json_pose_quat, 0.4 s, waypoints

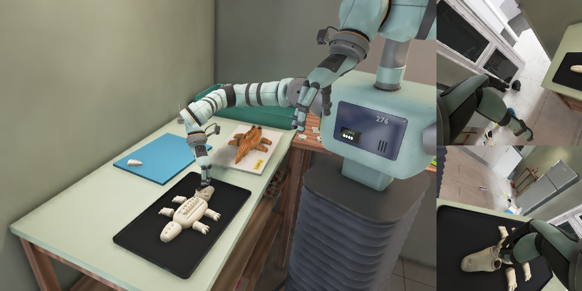R 440 -314 935, -1 0 -100, 47 89 -1, 5, tips 13 29 105, 18 48 105, 4 46 106. L 468 26 1265, 0 0 -100, -100 0 0, 81, tips 13 10 103, 18 -89 104, 3 -90 105. Base. Camera 936 278 1474, -60 -65 -47, -74 67 2
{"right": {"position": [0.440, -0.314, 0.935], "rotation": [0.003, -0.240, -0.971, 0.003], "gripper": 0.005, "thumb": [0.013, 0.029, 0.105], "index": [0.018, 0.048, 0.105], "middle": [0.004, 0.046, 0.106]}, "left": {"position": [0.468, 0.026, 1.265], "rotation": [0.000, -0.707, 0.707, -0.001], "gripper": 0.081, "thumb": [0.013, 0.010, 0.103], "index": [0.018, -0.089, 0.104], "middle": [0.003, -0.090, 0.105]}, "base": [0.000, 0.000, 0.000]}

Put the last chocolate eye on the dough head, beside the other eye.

{"right": {"position": [0.439, -0.308, 0.929], "rotation": [0.000, -0.239, -0.971, -0.001], "gripper": 0.000, "thumb": [0.013, 0.037, 0.103], "index": [0.018, 0.044, 0.103], "middle": [0.003, 0.043, 0.104]}, "left": {"position": [0.467, 0.026, 1.265]}}
